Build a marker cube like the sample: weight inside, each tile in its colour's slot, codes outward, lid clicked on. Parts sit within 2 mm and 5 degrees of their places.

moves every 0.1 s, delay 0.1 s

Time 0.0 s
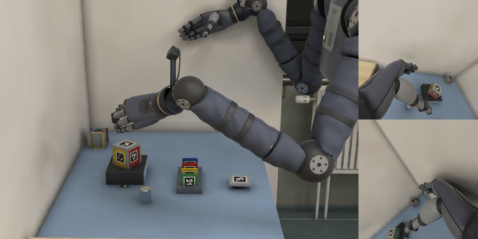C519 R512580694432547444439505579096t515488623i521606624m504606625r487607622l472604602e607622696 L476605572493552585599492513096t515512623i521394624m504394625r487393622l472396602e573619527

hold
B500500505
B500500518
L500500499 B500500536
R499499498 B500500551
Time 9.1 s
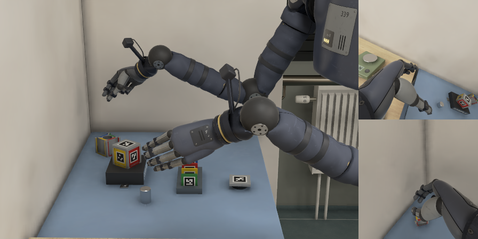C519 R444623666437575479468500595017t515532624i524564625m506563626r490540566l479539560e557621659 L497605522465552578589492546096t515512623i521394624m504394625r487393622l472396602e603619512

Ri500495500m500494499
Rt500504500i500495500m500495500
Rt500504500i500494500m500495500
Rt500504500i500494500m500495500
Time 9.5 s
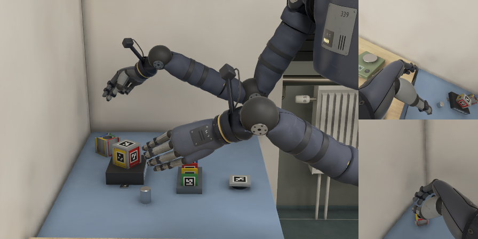C519 R444623666437574479468500595005t515537624i524558626m506556625r490540566l479539560e557621659 L497605522465552578589492546096t515512623i521394624m504394625r487393622l472396602e603619512

R500501500t500496500i500502500m500505500
R499509502503495498500t500486500i499512499m500515500
R497519504506490497500t500478500i501525501m500521500
R495531507510484495500t500474500i500527500m500521500
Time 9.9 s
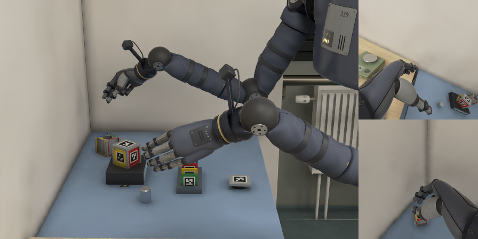C519 R444626667439576478464498593017t515531625i524562625m506563625r490540566l479539560e557621660 L497605521465552578589492546096t515512623i521394624m504394625r487393622l472396602e603619512

R494538508513481495500i500519500m500519500
R494544509514479495500
R494545508514480496500
R496539507511485498500
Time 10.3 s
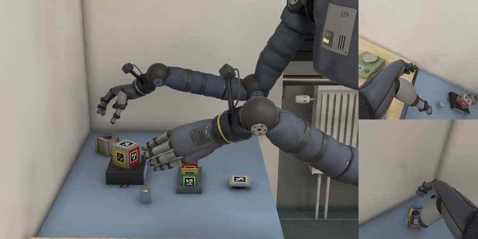C519 R442643670451584478439485578061t515509625i524585626m506585625r490540566l479539560e560620670 L497605522465552578589492546096t515512623i521394624m504394625r487393622l472396602e603619512

R498530504507490499500e501497513
R499517502504495500500
R500506501
hold
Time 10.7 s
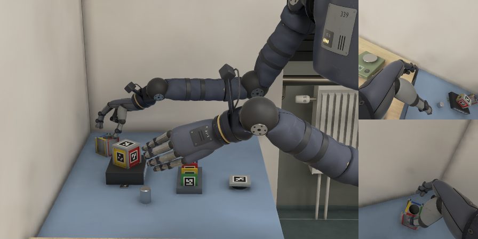C519 R441654672455587480430479568062t515508624i524585626m506585625r490540566l479539560e560619676 L497605522465552578589492546096t515512623i521394624m504394625r487393622l472396602e603619512

hold
R500508499
R500516499500499500500
R499518499
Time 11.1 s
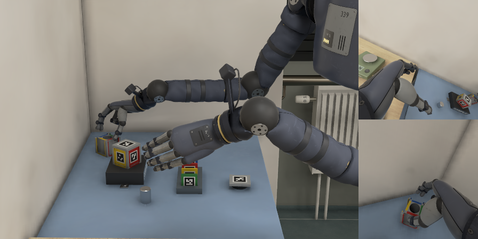C519 R441656671455587480430479568062t515508624i524585626m506586625r490540566l479539560e560619675 L497605522465552578589492546096t515512623i521394624m504394625r487393622l472396602e603619512

R499516500t500505500i500496500m500496500
R500514500t500506500m500495500
R501511500i500496500m500495500
R500506500t500504500i500495500m500495500
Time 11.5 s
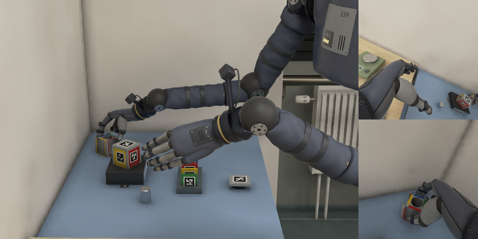C519 R441663671455587480429479567053t515513624i524582626m506581625r490540566l479539560e560620673 L497605522465552578589492546096t515512623i521394624m504394625r487393622l472396602e603619512

Rt500504500i500495500m500495500
Rt500504500i500495500m500495500
Rt500504500i500494500m500495500
Rt500499500i500499500m500495500
Rt500504499i500498499m500498499
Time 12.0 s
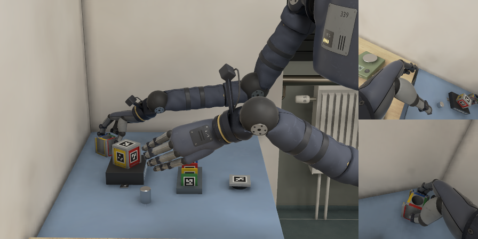C519 R441664671455587480429479568045t515515625i524576626m506575625r490540566l479539560e560620673 L497605522465552578589492546096t515512623i521394624m504394625r487393622l472396602e603619512

Rt501516497i499493498m500495498r500500498l500500498
Rt502527494i499488498m500491497r500500497
Rt502528494i499487498m500488497l501500497
Rt502528493i499486497m499487496r500500497
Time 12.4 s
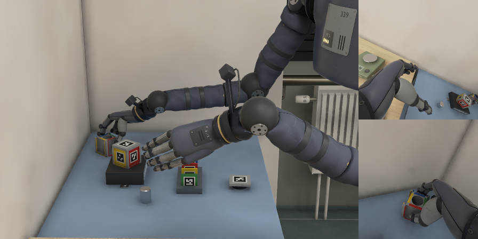C519 R441664671455587480429479568043t515517624i524576625m506574625r490540564l478539558e560620673 L497605522465552578589492546096t515512623i521394624m504394625r487393622l472396602e603619512

Ri499485497r500500497l501501498
Rl500500498
Rr500500497l500500498
hold
R501498500r500501497l500501498
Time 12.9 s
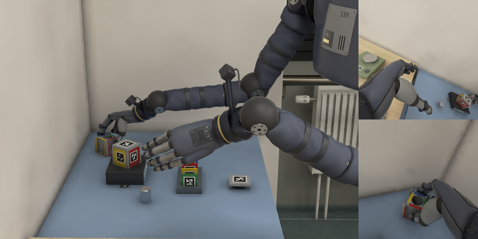C519 R441664671455587480429479568042t515518624i524575625m506574625r490540560l479540555e560620673 L497605522465552578589492546096t515512623i521394624m504394625r487393622l472396602e603619512

R501486500
R500471499
R501456498500499500500r500501498l500501498
R503447497e498493515
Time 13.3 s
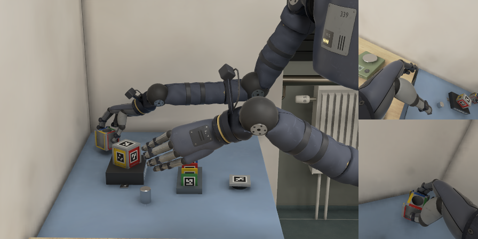C519 R441656671455587480429479568042t515518624i524575625m506574625r490541558l478541553e560619674 L496605522465552578589492546096t515512623i521394624m504394625r487393622l472396602e603619512

R505443494500497500500
R507445489500495500500r499501499
R512451480500492499500
R518458472500489500500
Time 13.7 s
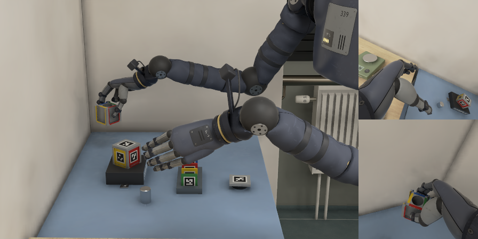C519 R443633667456587478426479564042t515518624i524575625m506574625r490542556l478542551e560617680 L497605522465552578589492546096t515512623i521394624m504394625r487393622l472396602e603619512

R524475463500485500500
R528491457500483500500e512502510
R530501454500482500500
R530505453499481500500
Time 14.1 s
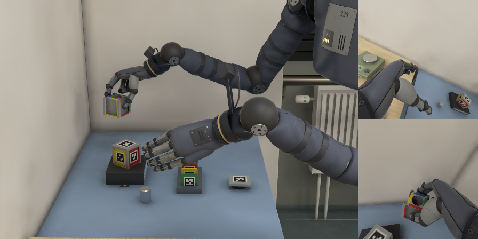C519 R456624648463587468413478543042t515518624i524575625m506574625r489542556l478542551e564617685 L497605522465552578589492546096t515512623i521394624m504394625r487393622l472396602e603619512

R530506452499481499500
R530506452500481499500
R530506453500481500500
R530506453499481500500t504528493i498486497r500501500
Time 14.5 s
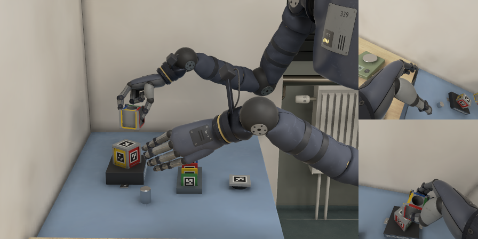C519 R469627628473587459404479518042t515518624i524575625m506574625r489542556l478542551e569619685 L497605522465552578589492546096t515512623i521394624m504394625r487393622l472396602e603619512

R530505453499481500500
R530505453500482500500
R529506453500482500500e497500498
R529505452499481500500
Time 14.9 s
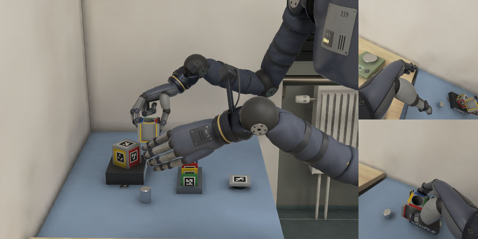C519 R480629610484587454402479495042t516517624i523575625m506574625r490543556l478542551e570620684 L497605522465552578589492546096t515512623i521394624m504394625r487393622l472396602e603619512

R529505453499481499500
R529506453500482499500
R528510455500482500500
R527517457499483500500
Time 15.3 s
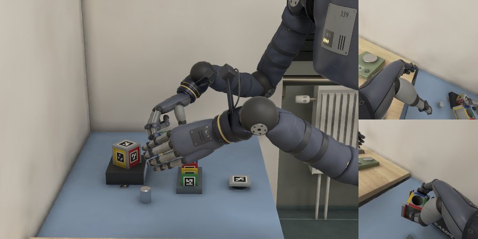C519 R495633587499587451408480466042t516517624i523575625m506574625r490543556l478542551e566620679 L497605522465552578589492546096t515512623i521394624m504394625r487393622l472396602e603619512

R523529464499486500500
R518541472500489500500
R512551482500493500500
R507553490499496500500
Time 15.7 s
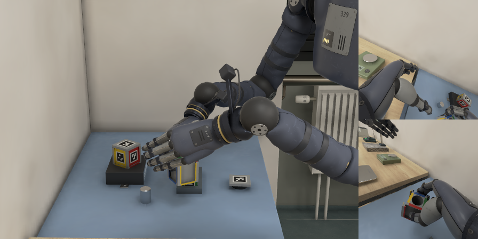C519 R503649574507587452415479451042t516517624i523575625m506574625r490543556l478542551e567622674 L497605522465552578588492546096t515512623i521394624m504394625r487393622l472396602e603619512

R503546495t502528493
R501534499500499500500
R500518500
R500506501
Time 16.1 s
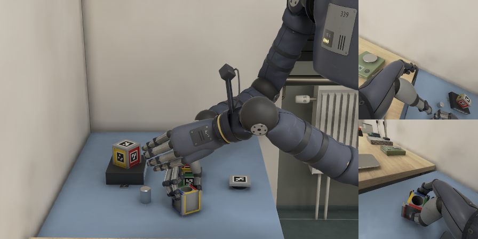C519 R504663573508587451417480449042t515517624i523575625m506574625r490543556l478542551e568623673 L497605522465552578588492546096t515512623i521394624m504394625r487393622l472396602e603619512

hold
hold
Rt501514498i499493499m500494499
Rt501500500i500500501m500499500
Rt500499500i500502500m500501500
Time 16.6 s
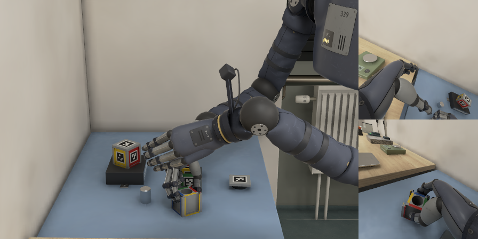C519 R504664573508587451417479449043t515517624i523576625m506574625r490543556l478542551e568623673 L497605522465552578589492546096t515512623i521394624m504394625r487393622l472396602e603619512

Rt500498500i500503500m500503500
Rt500497500i500504500m500504500
Rt500492500i500507500m500508500r500499502l500499501
Ri500507500m500509500r500500504l500500503
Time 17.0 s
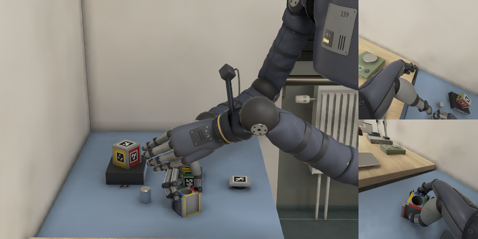C519 R504664573508587451416479449053t516512625i523581626m506579625r490543556l478541551e568623673 L497605522465552578589492546096t515512623i521394624m504394625r487393622l472396602e603619512

Rr500499505l500499503
Rt500499500r500499503l501497504
Rr500497504l501498505
Rr500498504
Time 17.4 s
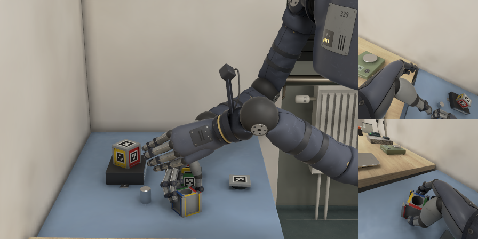C519 R504664573508587451416479449063t515507624i523586625m506586625r490542561l478539555e568623673 L497605522465552578589492546096t515512623i521394624m504394625r487393622l472396602e603619512

Rr500499504
Rl501500502
hold
Rr500500501
R500495500
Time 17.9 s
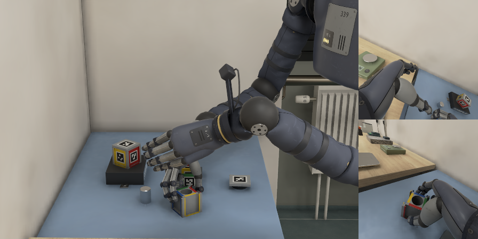C519 R504664573508587451416479449063t515508624i523586625m506586625r490540566l479539560e568623673 L497605522465552578589492546096t515512623i521394624m504394625r487393622l472396602e603619512

R500485500
R500474500
R500464500
R500458500
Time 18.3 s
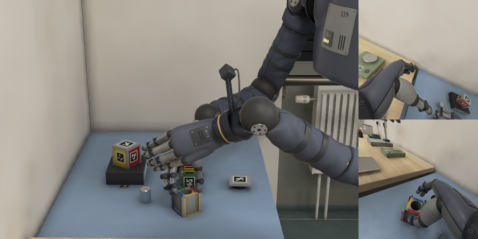C519 R504654573508587451416479449063t515508624i523586625m506586625r490540566l479539560e568622674 L497605522465552578589492546096t515512623i521394624m504394625r487393622l472396602e603619512

R500457500
R500462500
R500470500
R500481499
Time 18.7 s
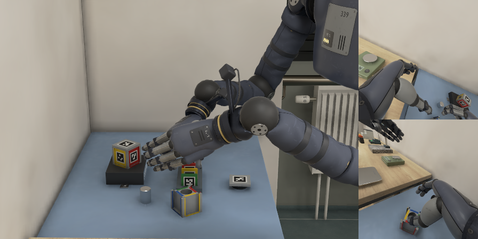C519 R504639573508587451416479449063t515508624i523586625m506586625r490540566l479539560e565621674 L497605522465552578589492546096t515512623i521394624m504394625r487393622l472396602e603619512

R501492500
hold
R500500500
hold
B500500497
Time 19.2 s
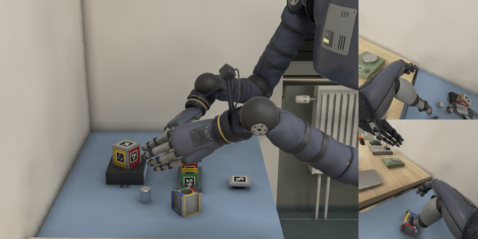C519 R504636573508587451416479449063t515508624i523586625m506586625r490540566l479539560e563621674 L497605522465552578589492546096t515512623i521394624m504394625r487393622l472396602e603619512

B500500489
B500500476
B500500463
R500500502 L499500503 B500500452
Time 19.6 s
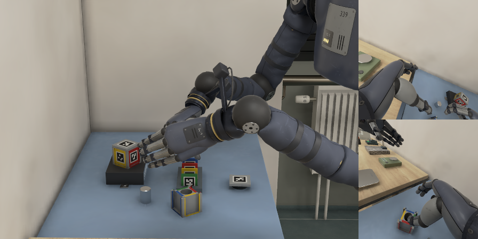C519 R503636579506587451414479453063t515508624i523586625m506586625r490540566l479539560e565621676 L493605527468552579591492542096t515512623i521394624m504394625r487393622l472396602e600619513

B500500443
R500500502 B500500435
B500500428
R500500501500501500500 L500499501 B500500424
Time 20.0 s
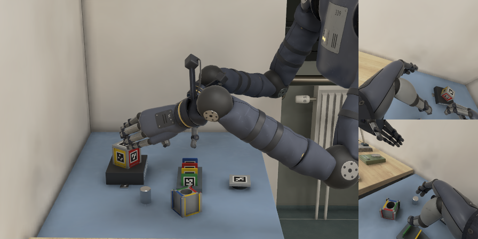C519 R500636605496587451406479471063t515508624i523586625m506586625r490540566l479539560e583621688 L480605557485552584597492523096t515512623i521394624m504394625r487393622l472396602e581619522

B500500422
B500500422
B500500423
B500500427
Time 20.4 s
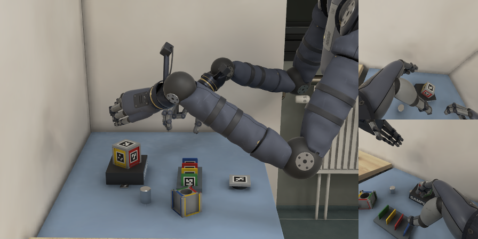C519 R503636631486587453403479491063t515508624i523586625m506586625r490540566l479539560e598621695 L474605588502552585600492502096t515512623i521394624m504394625r487393622l472396602e568619531

B500500434
B500500442
B500500451
L500500498 B500500462
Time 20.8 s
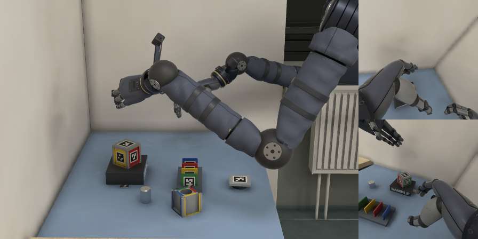C519 R511636655477587456403479510063t515508624i523586625m506586625r490540566l479539560e617621699 L474605618518552583598492484096t515512623i521394624m504394625r487393622l472396602e554619545

R500500498 B500500474
B500500487
R499500498500499500500 L500500497
hold
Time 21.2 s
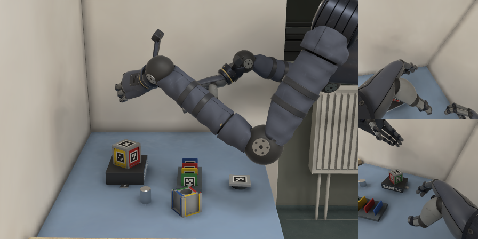C519 R514636662474587458403479516063t515508624i523586625m506586625r490540566l479539560e625621700 L475605628524552582597492477096t515512623i521394624m504394625r487393622l472396602e550619551

hold
hold
L500500501
hold
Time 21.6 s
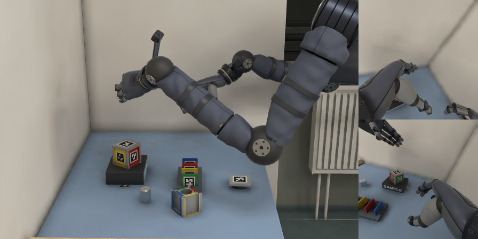C519 R514636662475587458403479516063t515508624i523586625m506586625r490540566l479539560e624621700 L475605627523552582597492477096t515512623i521394624m504394625r487393622l472396602e550619551

hold
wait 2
Li501500500r500511501l500502501
Li502500500m501500500r500542494l502524507
Li502500500m502500500r502563467l506554496
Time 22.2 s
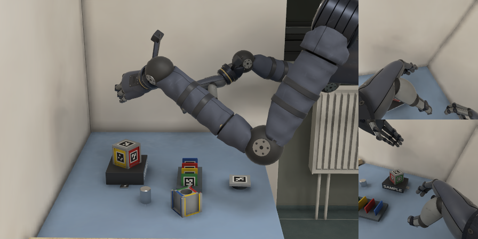C519 R514636662475587458403479515063t515508624i523586625m506586625r490540566l479539560e624621700 L475605627523552582597492477096t515512623i522395624m504394625r487400622l472398603e550619551

Lr503551448l507561468
Ll505539455
Ll501511465
Ll500499484
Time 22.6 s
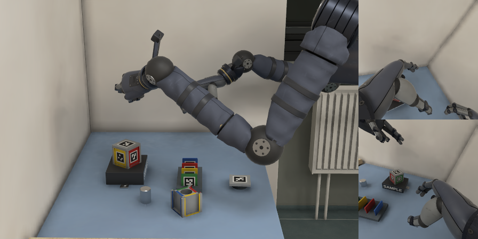C519 R514636662475587458403479515063t515508624i523586625m506586625r490540566l479539560e624621700 L475605627523552582597492477096t515512623i523394624m506394625r490460572l479462570e550619551

Lt500499500i501502501m500501500r500499495l500499494
L500503497497503501500t500491501i501512501m500509500l501500497
L500508492492509503500t500489501i500514501m500512500
L499514486486515505500t500485501i500512500m500512500r500500499
